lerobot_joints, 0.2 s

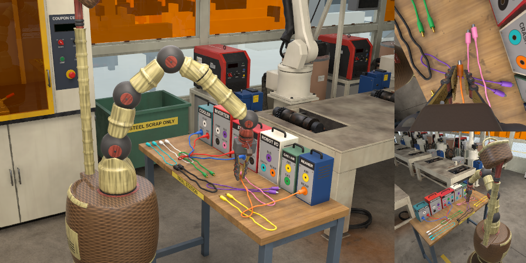R joints 26 14 26 94 13 50 -105, 542 -189 70, 2 19 -98, 94 -34 -4, 16. Torso joints 170. Base. Camera -619 -1742 958, 49 81 -34, 86 -51 1
{"j1.pos": 25.5, "j2.pos": 13.9, "j3.pos": 26.1, "j4.pos": 94.1, "j5.pos": 13.4, "j6.pos": 50.0, "j7.pos": -104.6, "grip.pos": 12, "t1.pos": 170.0, "forward.pos": 0.0, "left.pos": 0.0, "turn_left.pos": 0.0}

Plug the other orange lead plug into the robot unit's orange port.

{"j1.pos": 25.5, "j2.pos": 13.8, "j3.pos": 26.0, "j4.pos": 94.0, "j5.pos": 13.8, "j6.pos": 49.4, "j7.pos": -101.0, "grip.pos": 0, "t1.pos": 170.0, "forward.pos": -0.1, "left.pos": 0.1, "turn_left.pos": 0.0}
